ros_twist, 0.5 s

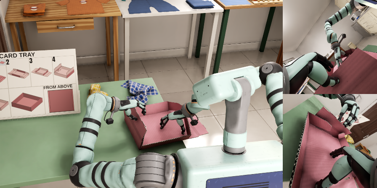R 526 57 13, 2 2 -100, 50 86 2, 81, tips 13 -8 102, 18 89 104, 3 90 105. L 537 204 101, 10 -53 -84, -15 83 -54, 28, tips 13 -16 105, 18 -57 105, 4 -56 105. Base. Camera -542 397 972, 81 -15 -57, -16 -99 3

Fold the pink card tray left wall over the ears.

right_twist: {linear: {x: 0.000, y: 0.000, z: 0.000}, angular: {x: 0.00, y: 0.00, z: 0.00}}
right_gripper: {position: 0.069}
right_thumb: {thumb_x: 0.000, thumb_y: 0.000, thumb_z: 0.000}
right_index: {index_x: 0.000, index_y: 0.000, index_z: 0.000}
right_middle: {middle_x: 0.001, middle_y: 0.000, middle_z: 0.002}
left_twist: {linear: {x: -0.001, y: 0.005, z: 0.001}, angular: {x: 0.19, y: 0.04, z: 0.00}}
left_gripper: {position: 0.020}
left_thumb: {thumb_x: 0.000, thumb_y: 0.003, thumb_z: 0.000}
left_index: {index_x: 0.000, index_y: 0.012, index_z: 0.000}
left_middle: {middle_x: 0.000, middle_y: 0.015, middle_z: 0.000}
cmd_vel: {linear: {x: 0.000, y: 0.000}, angular: {z: 0.000}}
